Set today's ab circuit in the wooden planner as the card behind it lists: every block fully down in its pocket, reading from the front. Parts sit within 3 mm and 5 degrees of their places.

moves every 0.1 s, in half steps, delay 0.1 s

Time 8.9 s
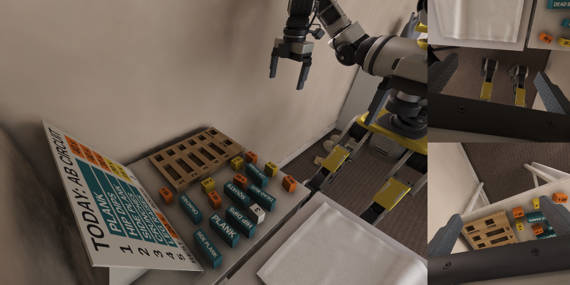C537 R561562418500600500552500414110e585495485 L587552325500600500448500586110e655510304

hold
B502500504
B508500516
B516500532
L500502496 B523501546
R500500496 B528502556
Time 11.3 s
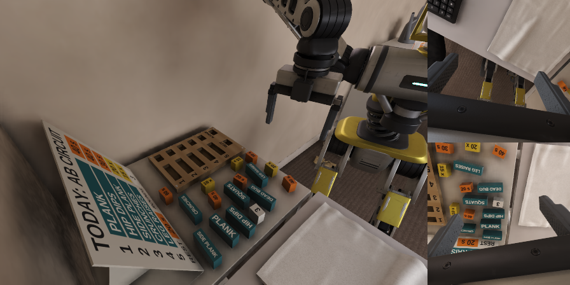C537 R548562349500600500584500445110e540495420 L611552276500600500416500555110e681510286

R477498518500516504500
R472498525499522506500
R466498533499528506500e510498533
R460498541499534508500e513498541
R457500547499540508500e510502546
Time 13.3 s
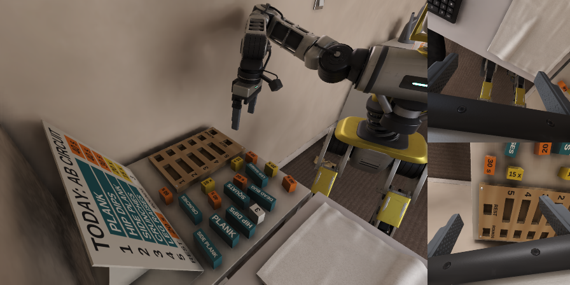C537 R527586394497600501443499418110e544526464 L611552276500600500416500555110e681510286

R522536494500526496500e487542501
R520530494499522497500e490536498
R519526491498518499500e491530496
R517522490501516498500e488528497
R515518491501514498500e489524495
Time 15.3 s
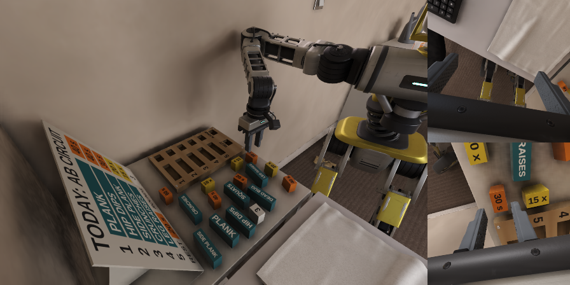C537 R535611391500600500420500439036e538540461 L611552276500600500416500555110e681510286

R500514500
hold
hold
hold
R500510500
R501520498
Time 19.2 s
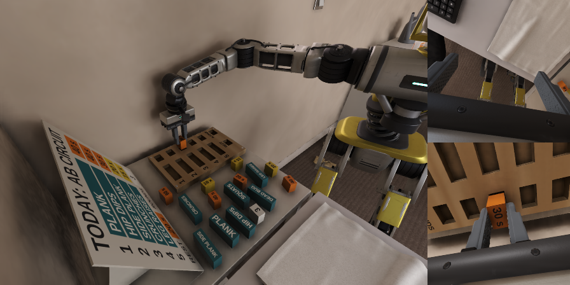C537 R471614406500600500423500436023e529547448 L611552276500600500416500555110e681510286

R500510500
R500510500
R500512500
R500512500
R500510500
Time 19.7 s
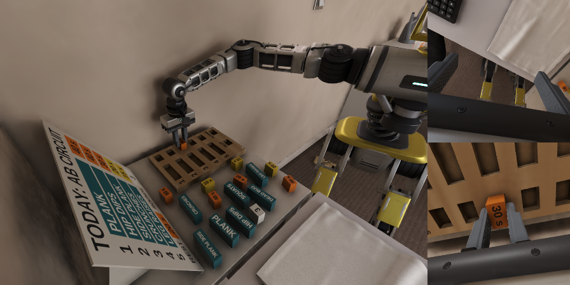C537 R471617406500600500423500436023e528547447 L611552276500600500416500555110e681510286

hold
hold
R500482500
R500464500498500499500
R499470502496500498500
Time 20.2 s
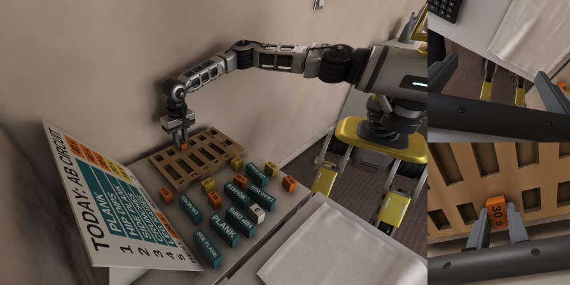C537 R471615406500600500423500436023e529547448 L611552276500600500416500555110e681510286

R499488502495500496500
R498498499494500493500
R498500499493500495500
hold
hold
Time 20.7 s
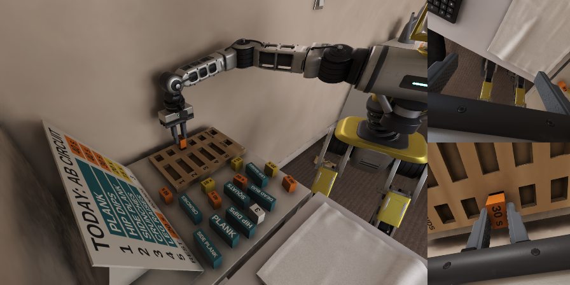C537 R471613406504600495423500436023e529547448 L611552276500600500416500555110e681510286

hold
R500502500
R502506501501500498500
R502510501
R500512500
R498512499
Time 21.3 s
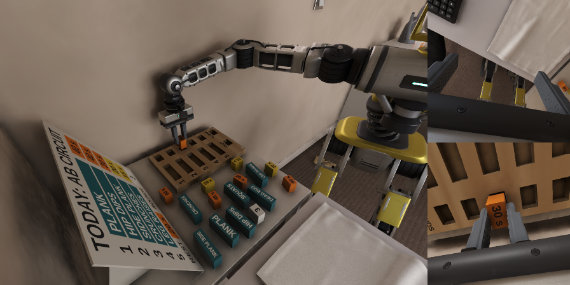C537 R471614406505600495423501436023e528547447 L611552276500600500416500555110e681510286

R500512500
R500512500
R500510500
R500510500
R500510500
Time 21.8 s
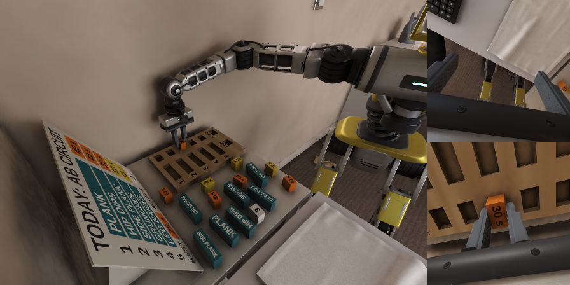C537 R471617406505600495423500436023e528548446 L611552276500600500416500555110e681510286

hold
hold
R500502500500500500510
R500502500500500500509
hold
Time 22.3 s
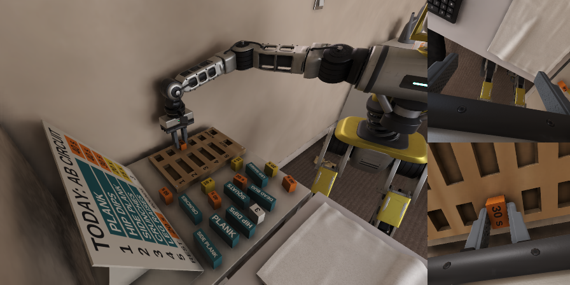C537 R471618406505600495423500436033e528548446 L611552276500600500416500555110e681510286

hold
R500496500
R500484500
R500470500
R502462495
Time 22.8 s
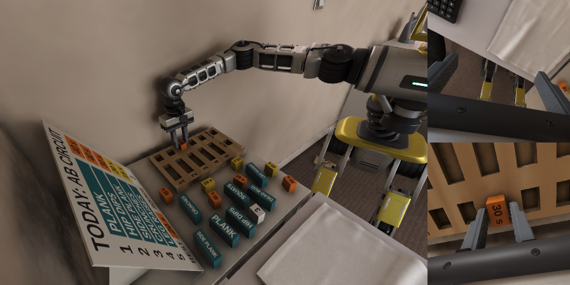C537 R471615406505600495423500436032e528547447 L611552276500600500416500555110e681510286

R508464482500500500504
R519478458
R527494433502498501500
R538500410
R546500396502498501500
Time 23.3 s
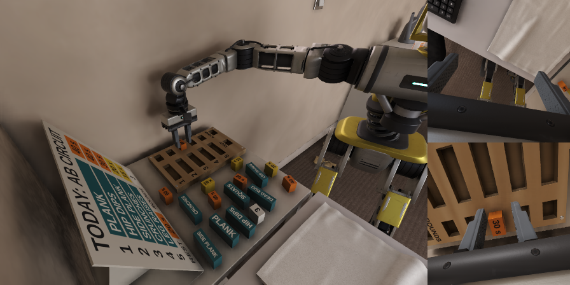C537 R477610392504600496424500435036e527548444 L611552276500600500416500555110e681510286

R548500390501498503500
R549500388501498503500e479512443
R548500390502498501500
R547500389502498501500
R548502390502498501500
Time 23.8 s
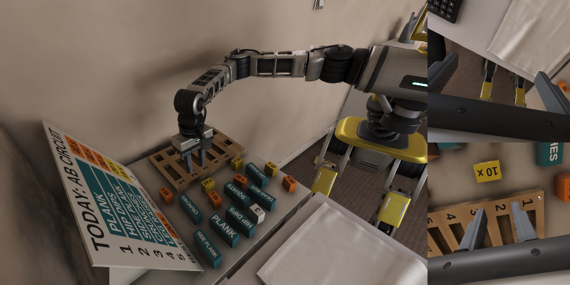C537 R491610361502600498425500434036e522552427 L611552276500600500416500555110e681510286

R548500390502498501500
R548500390501498503500
R548502392501498503500
R544508399502498501500
R536512413502498501500
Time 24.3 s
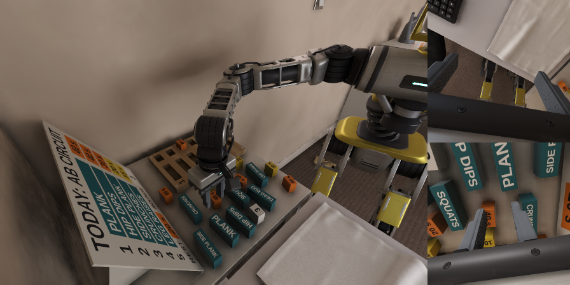C537 R504611331501600500426501432036e522556401 L611552276500600500416500555110e681510286

R527514440
R515514465
R506508487
hold
R500500500
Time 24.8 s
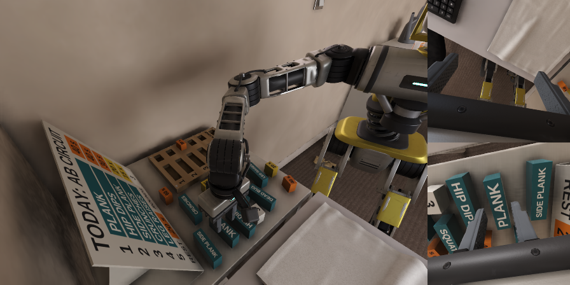C537 R508613322501600500427501432036e524558392 L611552276500600500416500555110e681510286

hold
R500504500
R500512500499500502500
R500522500
R500526500
R500524500
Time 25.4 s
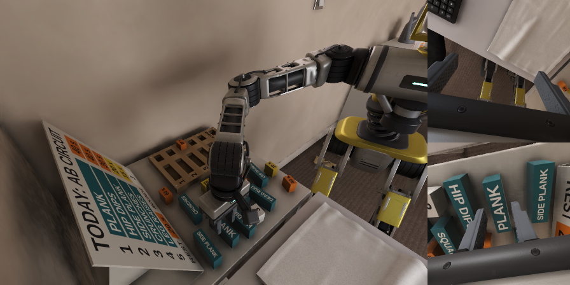C537 R508617322500600500427500432036e524559392 L611552276500600500416500555110e681510286

R500518500500498500500
R500512500500498500464
R500506500
hold
hold
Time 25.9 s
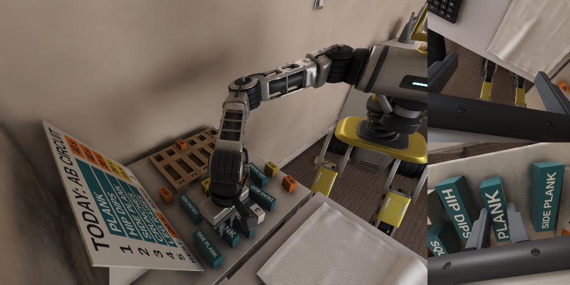C537 R508620322500600500427500431023e524560392 L611552276500600500416500555110e681510286

R500498500500502500500
R497484501
R496466505500508500500
R490444513500524500500
R481434524500544500500
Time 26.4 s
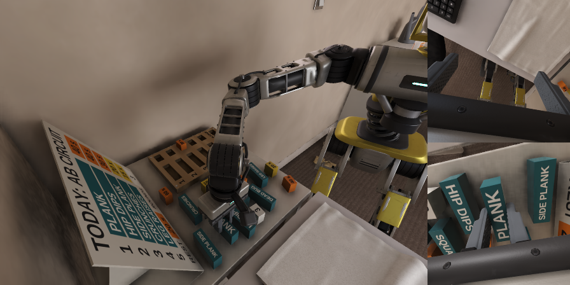C537 R507613323500600500421500438023e523558394 L611552276500600500416500555110e681510286

R471446535500564500500
R465468544500578500500
R462488547500584500500
R462498547500584500500
R464500547500586500500
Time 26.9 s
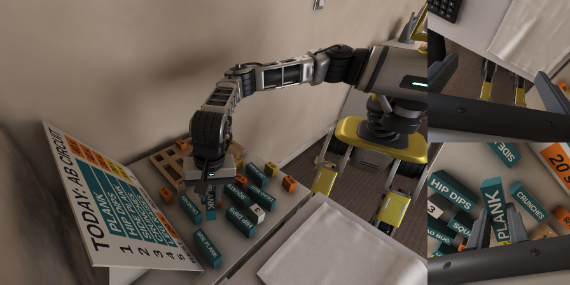C537 R497605335500600500400500506023e521555403 L611552276500600500416500555110e681510286

R463500549500586500500
R461500548500586500500
R462500547500586500500
R462500547502586501500e499490528
R461500548502586501500
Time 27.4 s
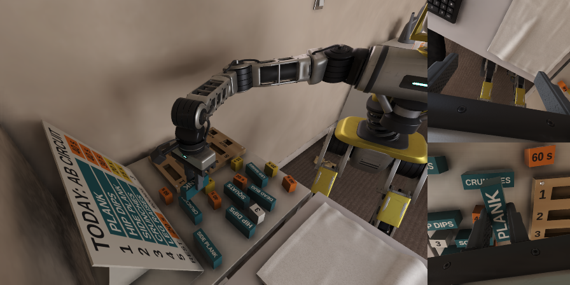C537 R487605348500600500437500578023e520554412 L611552276500600500416500555110e681510286

R463498549500584500500
R464500547500584500500
R462500547500586500500
R462500547500586500500
R464502547500586500500
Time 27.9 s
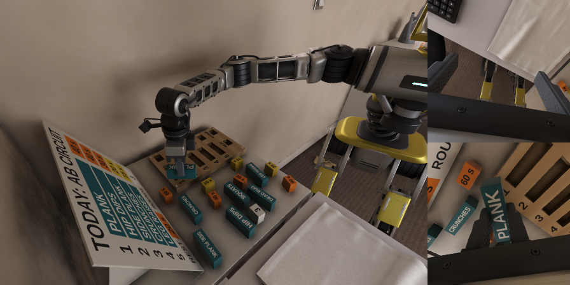C537 R476605362500600500515500599023e521553418 L611552276500600500416500555110e681510286

R464508547500584500500
R465524544500578500500
R470534537502568501500
R480532526502548501500
R487522514499528502500
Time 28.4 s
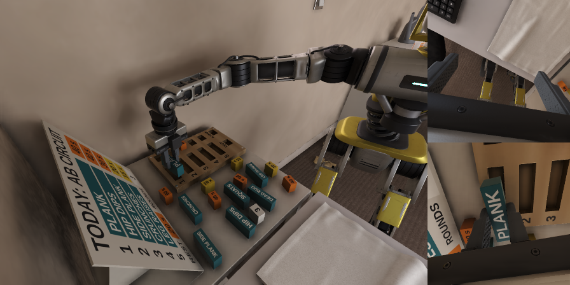C537 R468612372500600501573500568023e521555421 L611552276500600500416500555110e681510286

R495510507
R499502502500502500500
hold
hold
R500500500500500500500
R500504500
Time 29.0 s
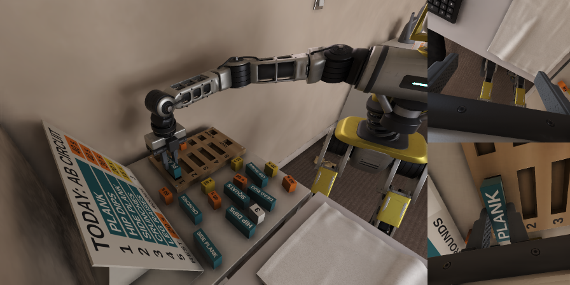C537 R467613373500600500577500564023e521555421 L611552276500600500416500555110e681510286

R500508500
R500510500
R500510500
R500512500
R500512500
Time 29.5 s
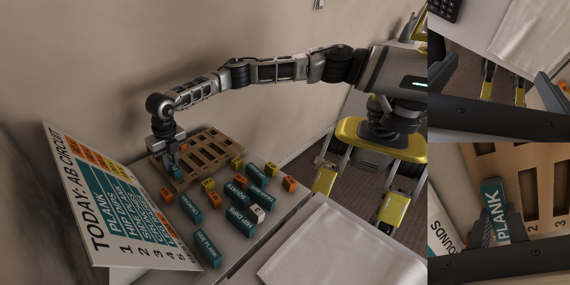C537 R467616373500600500577500564023e521556421 L611552276500600500416500555110e681510286

R500510500
R500510500
R500510500
R500506500
R500502500
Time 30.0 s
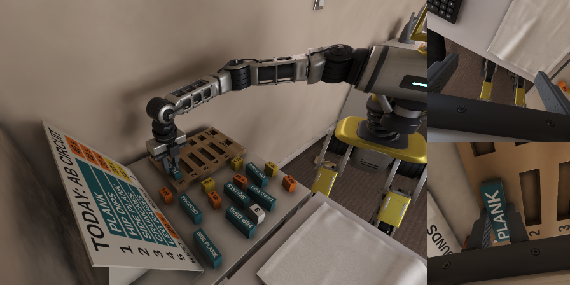C537 R467618373500600500577500564023e521557420 L611552276500600500416500555110e681510286

hold
hold
R500502500500500500510
R500502500500500500509
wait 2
R500492500
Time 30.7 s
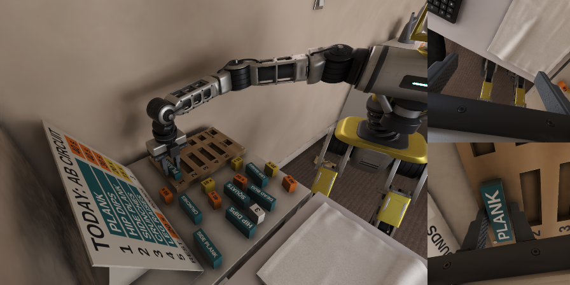C537 R467618373500600500577500564032e521557421 L611552276500600500416500555110e681510286

R500480500
R503468499500498500500
R510462493500490500500
R521468483500476500516
R539484467501454498500
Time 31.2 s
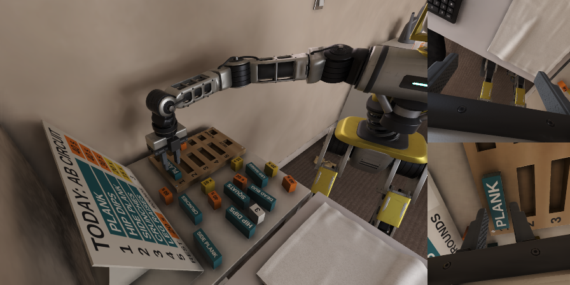C537 R469611371500600500570500571040e521554422 L611552276500600500416500555110e681510286

R558496453501432498500
R572500442500418500500
R576500437500412500500
R578500438500408500500
R575504439501412498500e499502478
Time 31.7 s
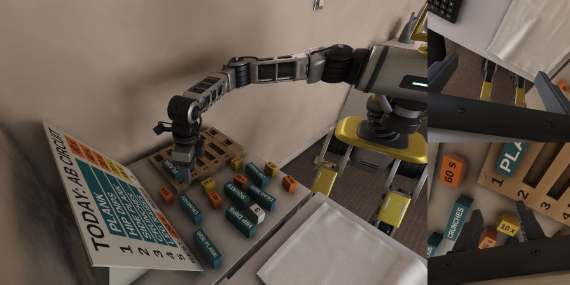C537 R488610356499600500500500600048e521555420 L611552276500600500416500555110e681510286

R571510444501418498500e499504473
R559512452498432499500e499504478
R538514469498454499500
R521512483501474498500
R510508493501490498500
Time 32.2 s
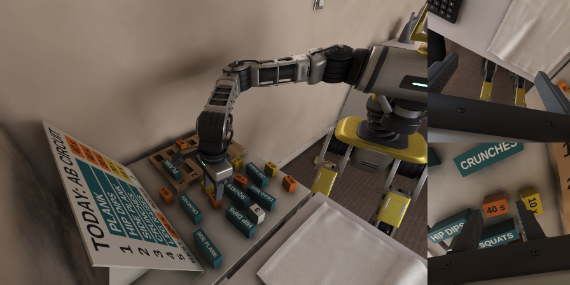C537 R502613345500600501448499585048e521557414 L611552276500600500416500555110e681510286

hold
hold
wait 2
R497510501
R497520501499500502500
R500526500
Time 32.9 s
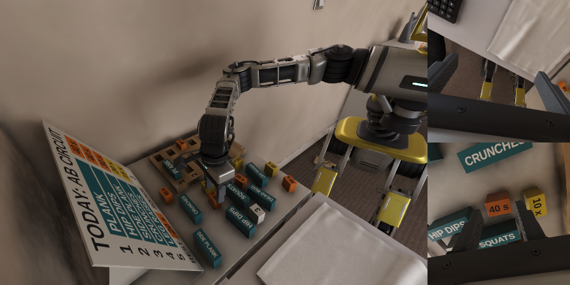C537 R502615345500600500447500585048e521557414 L611552276500600500416500555110e681510286

R500526500
R500520500
R500514500
hold
hold
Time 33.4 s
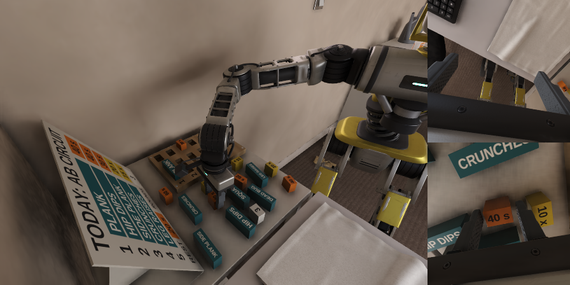C537 R502620345500600500447500585048e521559414 L611552276500600500416500555110e681510286

R500500500498500499460
R500500500498500499460
R500500500500500500465
hold
R500498500
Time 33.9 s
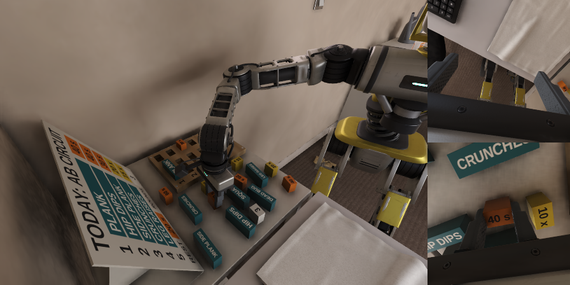C537 R502620345500600500447500585035e521559414 L611552276500600500416500555110e681510286

R500486500
R499470502
R490448509
R479434519
R460444537500496500500
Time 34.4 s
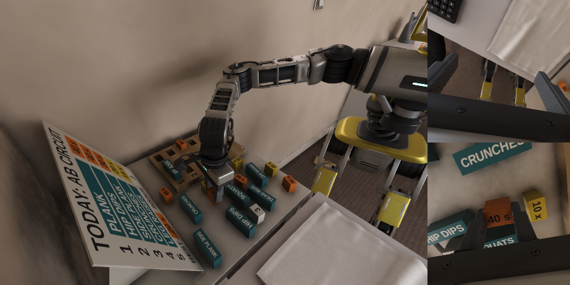C537 R500612346500600499447500585035e521555416 L611552276500600500416500555110e681510286

R441464555500494500500
R429484567501494498500
R423496571500494500500
R422500573500494500500
R420500572502494501500
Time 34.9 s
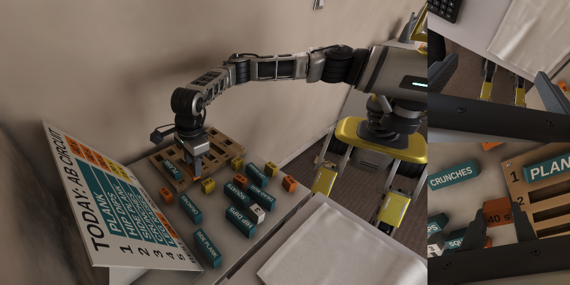C537 R483605363500600500443501582035e521552425 L611552276500600500416500555110e681510286

R420500572501494503500
R423500571499494502500
R423502571500494500500
R427508566502494501500
R441522555501494503500
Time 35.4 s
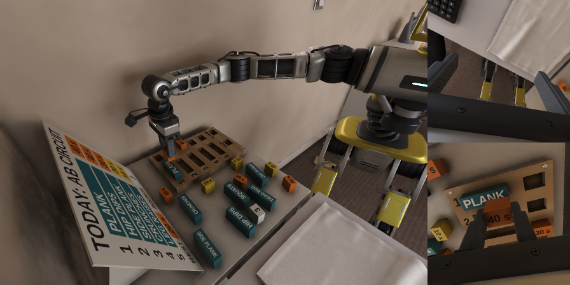C537 R461606383501600500438501579035e521552422 L611552276500600500416500555110e681510286

R456532540
R473534521
R490526509502498501500
R497514503
R500504500500500500500
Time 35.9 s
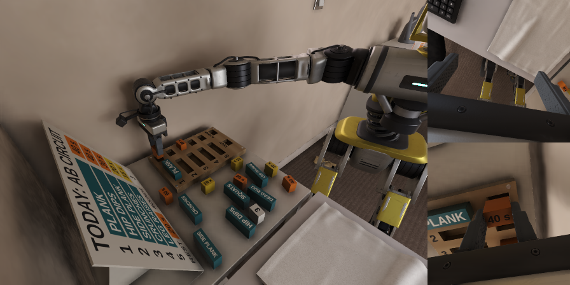C537 R453613391500600500436500577035e520554415 L611552276500600500416500555110e681510286

hold
R500498500
hold
R500500500
R499504497
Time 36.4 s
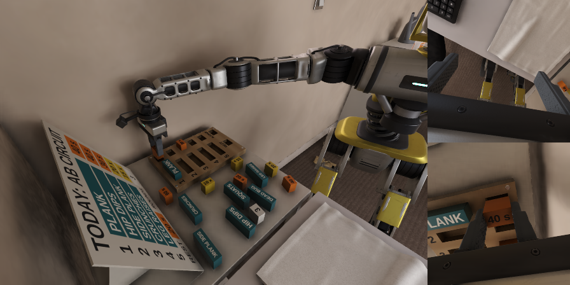C537 R453613391500600500436500577035e520554415 L611552276500600500416500555110e681510286

R499508497497500501500
R500512500
R499512502
R500510500
R500510500
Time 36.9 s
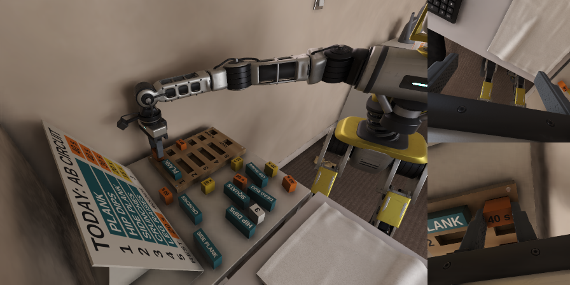C537 R452615390500600499436501577035e521555415 L611552276500600500416500555110e681510286

R500512500
R500512500
R500512500
R500508500
hold
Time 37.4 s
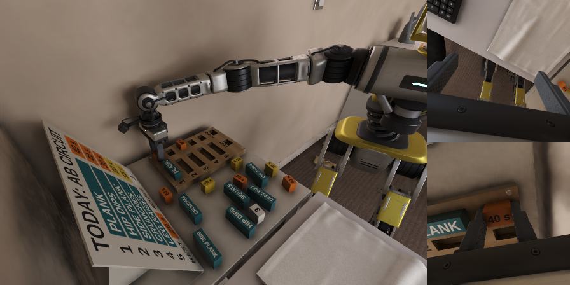C537 R452618390499600499436501577035e521556414 L611552276500600500416500555110e681510286

hold
R500502500500500500510
R500502500500500500509
hold
hold
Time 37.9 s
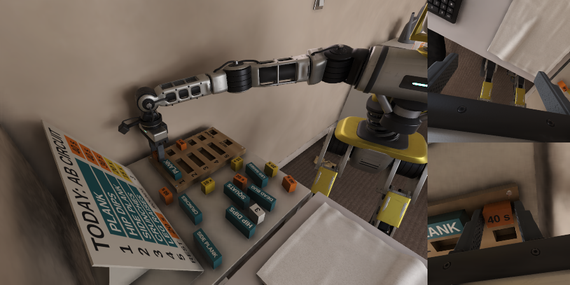C537 R452619390499600499436500577044e521556414 L611552276500600500416500555110e681510286

R500496500
R500484500
R500470500
R503462499
R509462491500498500540
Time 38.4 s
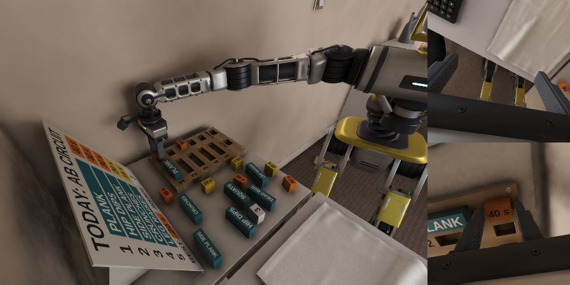C537 R453613390499600499436500577044e520554416 L611552276500600500416500555110e681510286

R524478476501498498540
R545494457501500498540
R567500438500500500512
R582500423
R589500417
